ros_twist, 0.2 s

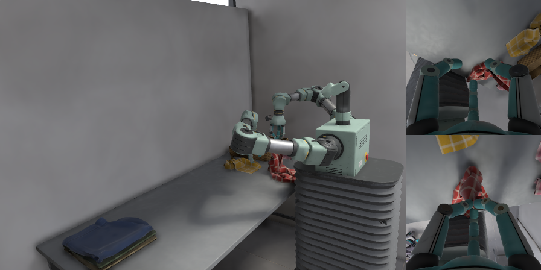R 448 -170 1002, 5 4 -100, -69 -72 -7, 3, tips 0 -9 146, 9 4 145, -7 6 146. L 420 166 990, 14 -34 -93, 96 -17 21, 49, tips 0 33 147, 28 -16 146, -28 -16 147. Base. Camera -368 1459 1492, 64 -73 -24, -76 -64 -8

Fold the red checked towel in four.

right_twist: {linear: {x: -0.007, y: 0.063, z: 0.156}, angular: {x: 0.10, y: -0.09, z: -0.12}}
right_gripper: {position: 0.045}
right_thumb: {thumb_x: 0.000, thumb_y: 0.000, thumb_z: 0.000}
right_index: {index_x: 0.000, index_y: 0.000, index_z: 0.000}
right_middle: {middle_x: 0.000, middle_y: 0.000, middle_z: 0.000}
left_twist: {linear: {x: -0.035, y: 0.054, z: 0.000}, angular: {x: -0.25, y: -0.14, z: -0.09}}
left_gripper: {position: 0.050}
left_thumb: {thumb_x: 0.000, thumb_y: 0.000, thumb_z: 0.000}
left_index: {index_x: 0.000, index_y: 0.000, index_z: 0.000}
left_middle: {middle_x: 0.000, middle_y: 0.000, middle_z: 0.000}
cmd_vel: {linear: {x: 0.000, y: 0.000}, angular: {z: 0.00}}
